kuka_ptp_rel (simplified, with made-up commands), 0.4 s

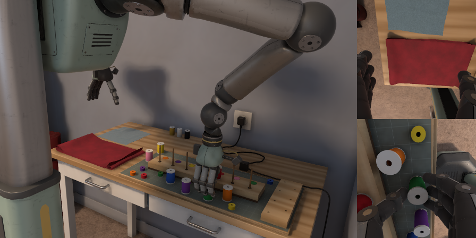R joints 71 62 -121 120 -49 -30 -42, 310 -301 49, 0 0 -100, -100 -2 -1, 25, tips 0 -21 144, 23 18 146, 0 22 147, -23 17 146. L joints 102 55 -120 108 -68 0 -128, 480 319 213, 0 0 -100, 0 -100 0, 126, tips 0 76 145, 23 -74 147, 0 -74 147, -23 -74 147. Torso joints 824. Base. Camera -423 -632 501, 82 50 -28, 53 -85 3

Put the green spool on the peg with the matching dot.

R: PTP_REL {A1 2.38, A2 1.87, A3 1.01, A4 3.23, A5 -3.72, A6 0.57, A7 2.10}
R: GRIP(10.1)
R: SET_thumb({thumb_x 0.0, thumb_y 1.4, thumb_z -0.4})
R: SET_index({index_x 0.0, index_y -1.6, index_z -0.2})
R: SET_middle({middle_x 0.0, middle_y -3.2, middle_z -1.0})
R: SET_ring({ring_x 0.0, ring_y -1.9, ring_z -0.2})
L: PTP_REL {A1 0.01, A2 0.05, A3 0.00, A4 0.06, A5 0.01, A6 -0.03, A7 0.01}
